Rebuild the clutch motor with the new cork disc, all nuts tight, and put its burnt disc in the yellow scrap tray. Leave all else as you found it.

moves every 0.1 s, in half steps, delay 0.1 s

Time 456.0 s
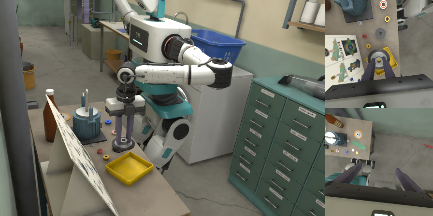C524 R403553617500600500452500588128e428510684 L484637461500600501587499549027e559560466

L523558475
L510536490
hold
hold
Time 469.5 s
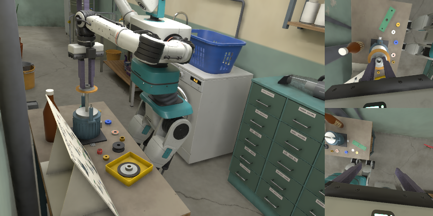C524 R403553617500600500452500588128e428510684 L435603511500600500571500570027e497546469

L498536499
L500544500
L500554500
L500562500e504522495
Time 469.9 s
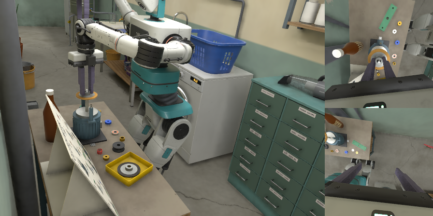C524 R403553617500600500452500588128e428510684 L435612511500600500571500570027e497551468

L500564500
L500558500
L500542500
L500526500
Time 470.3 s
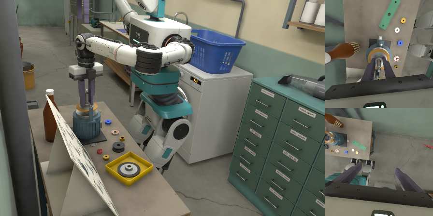C524 R403553617500600500452500588128e428510684 L435625511500600500571500570027e497556468

L500514500
hold
hold
L502502501500500500516
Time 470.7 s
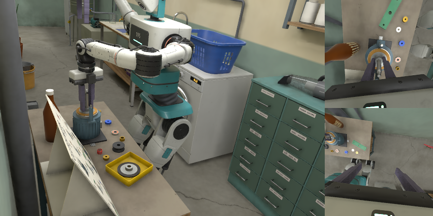C524 R404553617500600500452500588128e428510684 L435627511500600500571500570027e497557468

hold
hold
hold
hold
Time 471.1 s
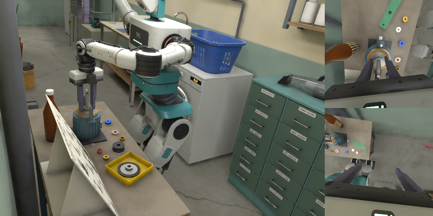C524 R403553617500600500452500588128e428510684 L435628511500600500571500570043e497557468

hold
L498482499
L498462499
L500442500
L500430500
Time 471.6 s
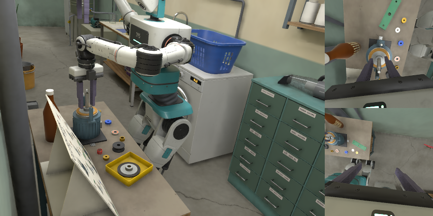C524 R403553617500600500452500588128e428510684 L435620511500600500571500570043e497554468

L500422500e498460506
L500420500e501458506
L504416495e502460507
L509420487501502498493
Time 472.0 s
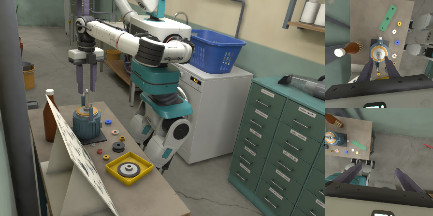C524 R403553617500600500452500588128e428510684 L435602510499600500571500570043e498545469

L524462463501506498500
L538510441500510500500
L542550436498512499500
L537568443498512499500
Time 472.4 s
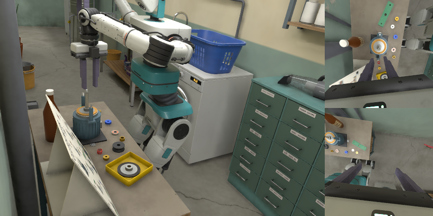C524 R403553617500600500452500588128e428510684 L441600501499600501575500566036e504546466

L533578452500510500500
L529582457500510500500e547532487
L527586460500512500500e541528491
L524586463500512500500
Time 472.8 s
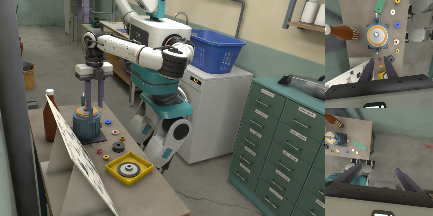C524 R403553617500600500452500588128e428510684 L449620490500600501581500558036e519555461

L523588465500510500500
L523588465499510502500
L520586465499510502500
L518582471500508500500
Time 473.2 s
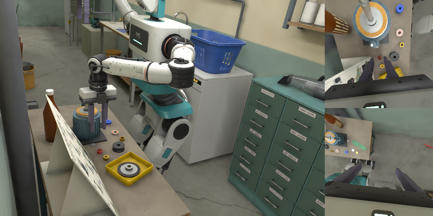C524 R403553617500600500452500588128e428510684 L454639482500600500586500552036e526563461

L511572481500506500500
L507558490
L502532497
L500510500
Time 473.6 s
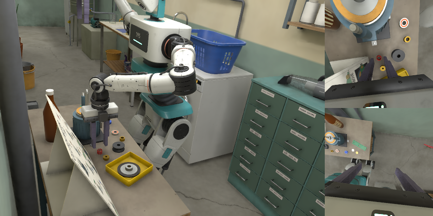C524 R403553617500600500452500588128e428510684 L456652479500600501587500549036e527567461

hold
hold
L500516500e494500501
L500532500e492506501
L500532500e492508501
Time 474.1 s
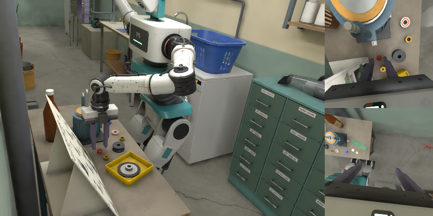C524 R403553617500600500452500588128e428509684 L456654479500600500587500549036e526567461

L500524500
L500512500
hold
hold
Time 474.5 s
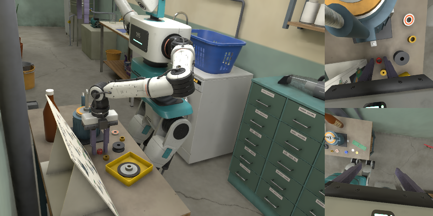C524 R403553617500600500452500588128e428510684 L456659479500600500587500549036e525568461

L500500500498500499464
hold
hold
hold
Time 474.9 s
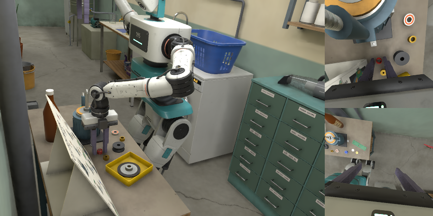C524 R403553617500600500452500588128e428510684 L456659479500600500587500549021e525568461

hold
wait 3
L500484500
L500468500
L499450502
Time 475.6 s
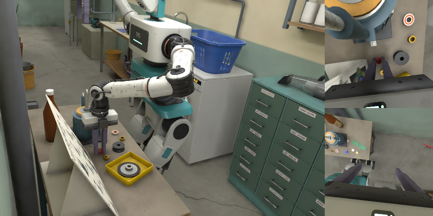C524 R403553617500600500452500588128e428510684 L456656479500600500587500549020e526567461

L498436503500498500500
L496422509500492500500
L492410514500488500500
L488404516501486498500e490466497
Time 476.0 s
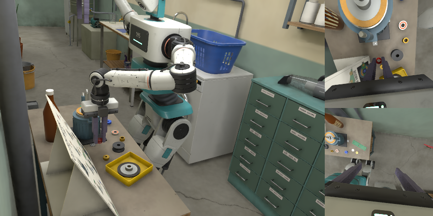C524 R403553617500600500452500588128e428510684 L455644480500600500586500552020e527564461

L486406519501484498500e482464501
L484408523500484500500e479468502
L480410530500484500500e466468505
L475416538501484498500
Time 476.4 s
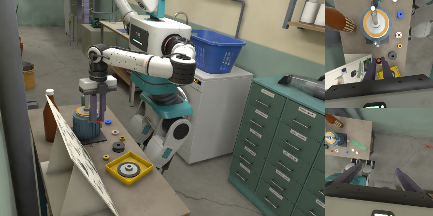C524 R403553617500600500452500588128e428510684 L452620485499600500578501563020e522555461

L469424546501484498500
L464432556500484500500
L458440564500484500500
L454454570500484500500
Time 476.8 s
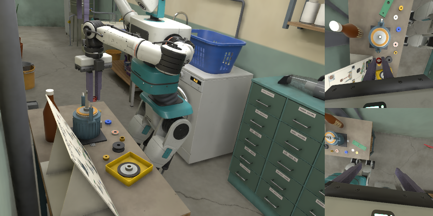C524 R403553617500600500452500588128e428510683 L445604496500600500570500572020e509548464

L454468570500486500500e432470529
L466498554500490500500e451484523
L478524534502494501500e471502513
L489524515502496501500
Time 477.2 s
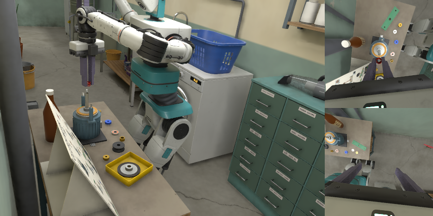C524 R403553617500600500452500588128e428510684 L437599509501600499563500578020e498544469

hold
L500502500
hold
L500502500
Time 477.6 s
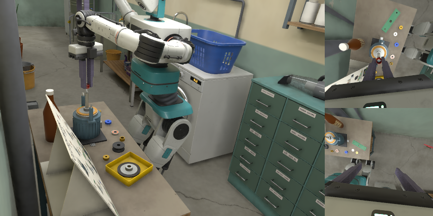C524 R403553617500600500452500588128e428510684 L435602511500600500562500579020e497545469

L500510500
L501518498
L501526498
L500532500
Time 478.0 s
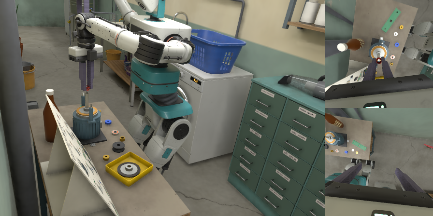C524 R403553617500600500452500588128e428510684 L435605511500600500562500579020e497546469

L500542500
L500552500
L500560500
L500564500
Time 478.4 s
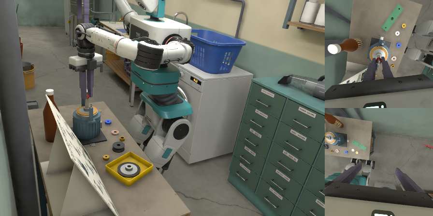C524 R403553617500600500452500588128e428510684 L435615511500600500562500579020e497551468

L500550500
L500532500
L500514500
hold
